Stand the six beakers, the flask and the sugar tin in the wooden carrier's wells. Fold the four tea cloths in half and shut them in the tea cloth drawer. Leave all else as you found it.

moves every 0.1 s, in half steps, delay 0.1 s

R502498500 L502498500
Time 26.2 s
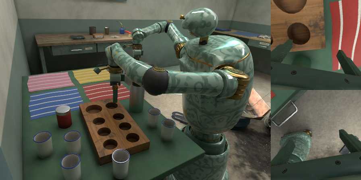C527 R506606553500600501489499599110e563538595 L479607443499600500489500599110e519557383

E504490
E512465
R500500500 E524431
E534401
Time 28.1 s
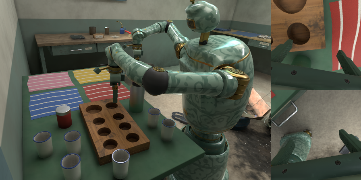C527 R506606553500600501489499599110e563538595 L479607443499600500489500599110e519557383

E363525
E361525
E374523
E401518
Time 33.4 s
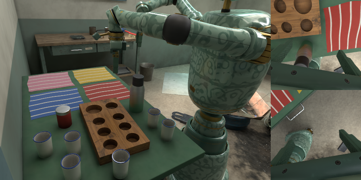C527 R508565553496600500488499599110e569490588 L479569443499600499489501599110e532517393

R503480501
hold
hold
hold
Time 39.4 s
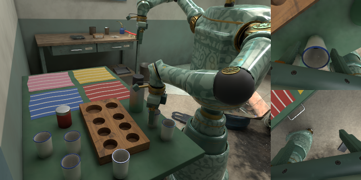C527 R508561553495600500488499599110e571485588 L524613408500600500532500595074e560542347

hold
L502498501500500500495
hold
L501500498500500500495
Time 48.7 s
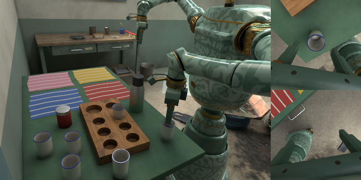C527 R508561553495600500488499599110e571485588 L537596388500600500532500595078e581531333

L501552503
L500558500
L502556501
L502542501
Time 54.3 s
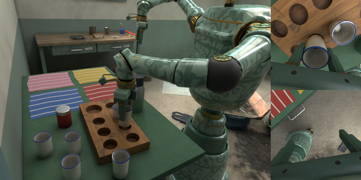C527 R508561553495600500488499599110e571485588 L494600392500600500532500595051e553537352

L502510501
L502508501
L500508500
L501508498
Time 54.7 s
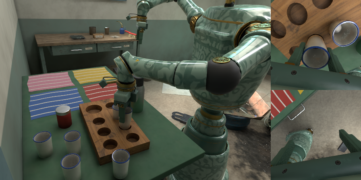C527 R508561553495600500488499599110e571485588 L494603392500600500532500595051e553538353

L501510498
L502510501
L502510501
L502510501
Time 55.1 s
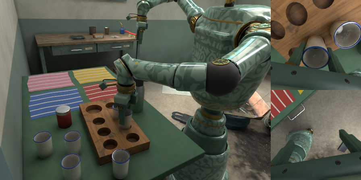C527 R508561553495600500488499599110e571485588 L494605392500600500532500595051e554539353

L500510500
L500508500
L501508498
L501510498
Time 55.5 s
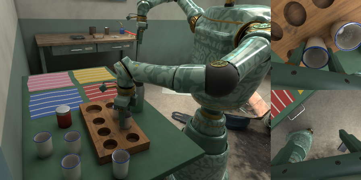C527 R508561553495600500488499599110e571485588 L494607392500600500532500595051e553541353

L500510500
L502510501
L502510501
L502510501
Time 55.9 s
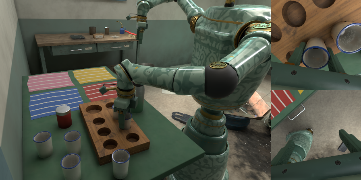C527 R508561553495600500488499599110e571485588 L494610392500600500532500595051e554542354

L500498500
hold
hold
hold
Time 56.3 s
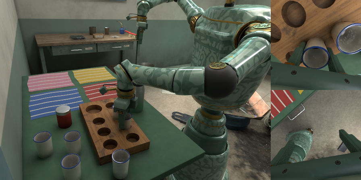C527 R508561553495600500488499599110e571485588 L494610392500600500532500595051e554542354

hold
hold
L503500499500500500521
hold
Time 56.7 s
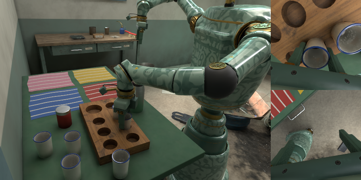C527 R508561553495600500488499599110e571485588 L494610392500600500532500595053e554542354

hold
L500498500
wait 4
L502490501
L500480500
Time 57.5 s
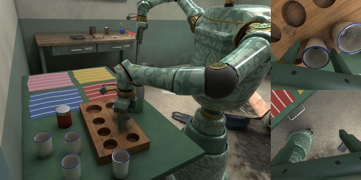C527 R508561553495600500488499599110e571485588 L494610392500600500532500595072e554542354

L499462497
L500448491
L499440475
L498444457
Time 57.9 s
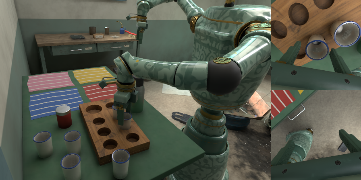C527 R508561553495600500488499599110e571485588 L494601391500600500532500595072e554538352

L498458435
L498472417500500500503
L497488405
L496498398
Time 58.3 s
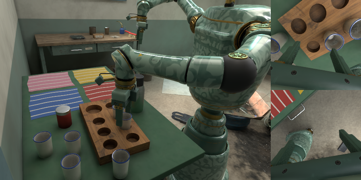C527 R508561553495600500488499599110e571485588 L493593377500600501532500595075e558534347

L498506399
L499508402497500501500
L498508408
L499506420497500501503
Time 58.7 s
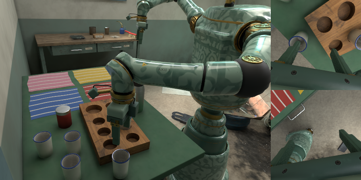C527 R508561553495600500488499599110e571485588 L493594356500600500532500595075e563534343

L499504442
L499502464
L501500485
L500500496
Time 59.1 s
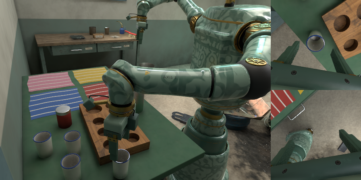C527 R508561553495600500488499599110e571485588 L493595345500600500532500595078e565535342

hold
hold
hold
L502498501
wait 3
L500508500
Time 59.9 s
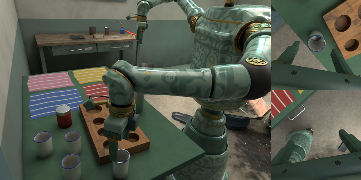C527 R508561553495600500488499599110e571485588 L493595345500600499532501595078e565535342

L502520501503500499500
L502540501
L501554503
L501558503
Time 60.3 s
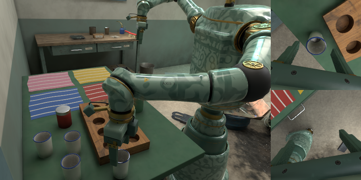C527 R508561553495600500488499599110e571485588 L493601345500600500532499595078e565537342

L502554501
L503540499
L501526498
L500512500
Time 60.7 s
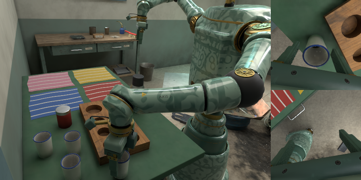C527 R508561553495600500488499599110e571485588 L493611345500600500532499595078e564542344

hold
hold
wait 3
L503498499
hold
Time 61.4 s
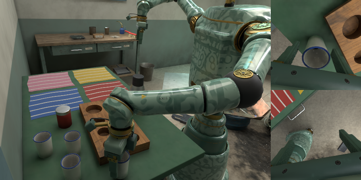C527 R508561553495600500488499599110e571485588 L493612345500600500532500595078e564543345

L502498501
hold
hold
L500498500500500500495
hold
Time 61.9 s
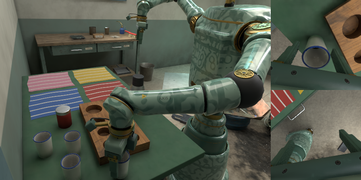C527 R508561553495600500488499599110e571485588 L493612345500600500532500595078e564543345

L500498500500500500495
hold
L500500500500500500495
hold
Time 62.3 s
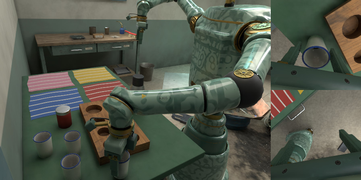C527 R508561553495600500488499599110e571485588 L493612345500600500532500595068e564542345

L503500499500500500495
hold
L502498501500500500495
hold
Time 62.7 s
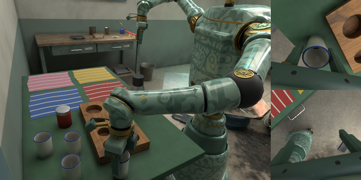C527 R508561553495600500488499599110e571485588 L493612345500600500532500595058e564543345

L500498500500500500495
hold
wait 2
L500500500500500500495
hold
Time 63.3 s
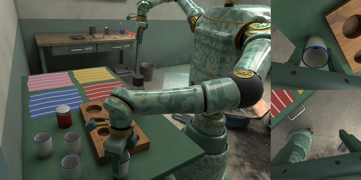C527 R508561553495600500488499599110e571485588 L493612345500600500532499595051e564542345

hold
hold
L500492500
L500482500
L502466501
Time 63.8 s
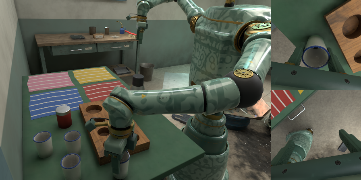C527 R508561553495600500488499599110e571485588 L493612345500600500532500595051e564542345

L503452504
L504442511
L507438521e506466487
L514446540
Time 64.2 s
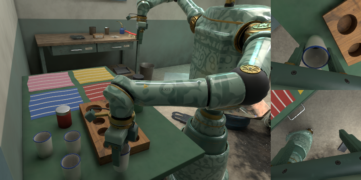C527 R508561553495600500488499599110e571485588 L493605345500600500532500595051e565539343

L519458558
L523476573
L523490582
L525502583
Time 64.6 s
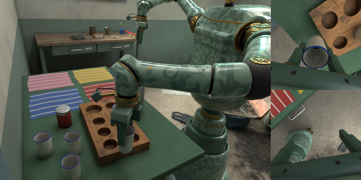C527 R508561553495600500488499599110e571485588 L497594357500600500532500595051e567534341

L524508576
L520516561
L516520545500500500500
L508520528
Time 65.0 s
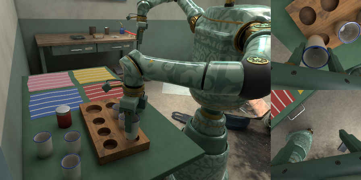C527 R508561553495600500488499599110e571485588 L501596372500600500532500595051e566534341

L505514513
L502506505
hold
hold
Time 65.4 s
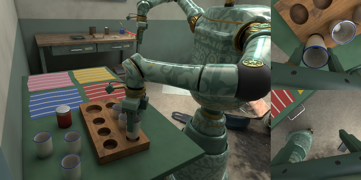C527 R508561553495600500488499599110e571485588 L502599376500600500532500595051e565536342

hold
L500500500
L500506500
L502510501
L502510501
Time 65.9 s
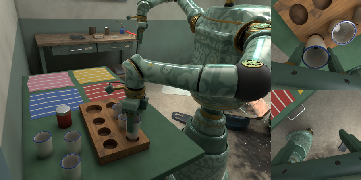C527 R508561553495600500488499599110e571485588 L502600376500600500532500595051e565536342

L502510501
L500510500
L500510500
L500510500
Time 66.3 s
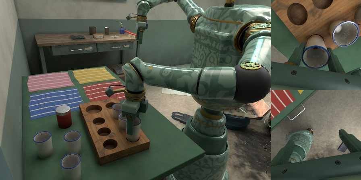C527 R508561553495600500488499599110e571485588 L502602376500600500532500595051e565537343

L502510501
L503510499
L503512499
L500512500
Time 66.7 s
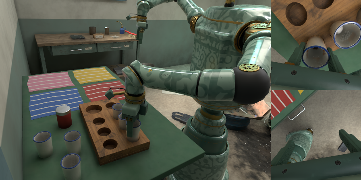C527 R508561553495600500488499599110e571485588 L502605376500600500532500595051e565539343

L500510500
L500508500
L502510501
L502510501
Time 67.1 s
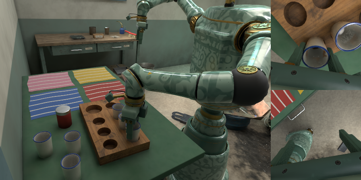C527 R508561553495600500488499599110e571485588 L502608376500600500532500595051e565540343

L503512499
L501510498
L500510500
L500498500
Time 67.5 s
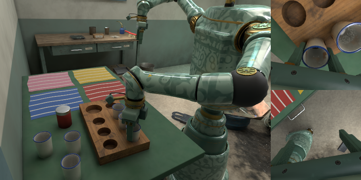C527 R508561553495600500488499599110e571485588 L502609376500600500532500595051e565541343

hold
hold
hold
hold
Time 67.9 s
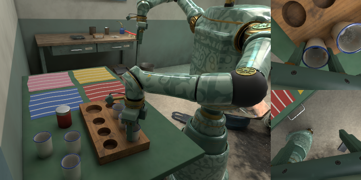C527 R508561553495600500488499599110e571485588 L502609376500600500532500595051e565541343

hold
L500500500500500500521
hold
hold
hold
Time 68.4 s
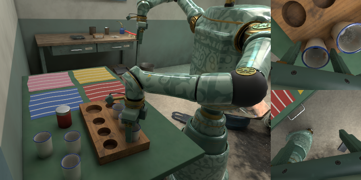C527 R508561553495600500488499599110e571485588 L502609376500600500532500595070e565541344

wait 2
L502490501
L500478500
L501458498
L503444499500500500503
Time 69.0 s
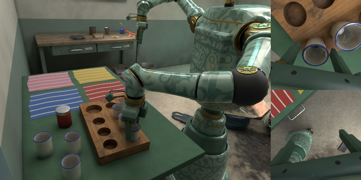C527 R508561553495600500488499599110e571485588 L502607376500600500532500595072e565540343

L502434501
L500438500500500500503
L500452500
L501470498
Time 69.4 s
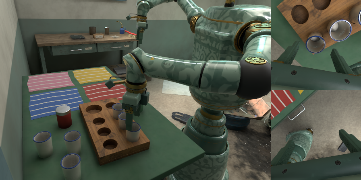C527 R508561553495600500488499599110e571485588 L502594376499600500532500595078e565534342

L502486501
L502496501
hold
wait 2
B503500500
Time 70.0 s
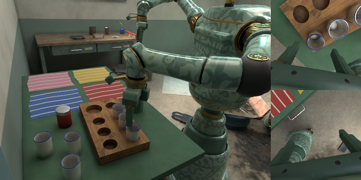C527 R508561553495600500488499599110e571485588 L502591376499600500532500595078e565533341

B507500500
L498500499 B510500500
B513500500
B516500500
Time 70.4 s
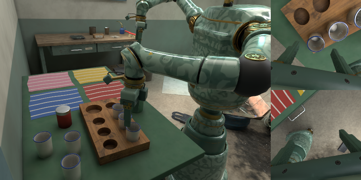C527 R507561553495600500488499599110e568485588 L500591376499600500532500595078e563533341

B519500500
B522500500
B524500500
B526500500
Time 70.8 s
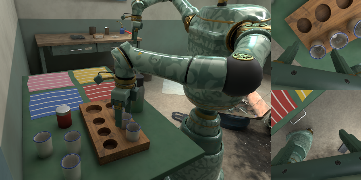C527 R499561552495600500488499599110e561485587 L492591375499600500532500595078e555533340

B527500500
B528500500
B529500500
B529500500
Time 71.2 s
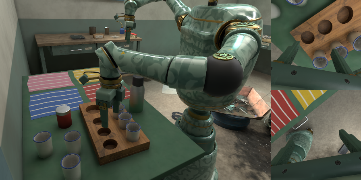C527 R487561551495600500488499599110e550485586 L481591374499600500532500595078e544533339

B529500500
B528500500
B527500499
B525500499
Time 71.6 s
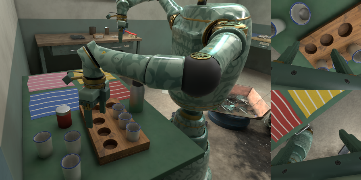C527 R475561549495600500488499599110e538485585 L469591373500600500532500595078e532533338

B523500500
B521500500
B519500500
B516500500
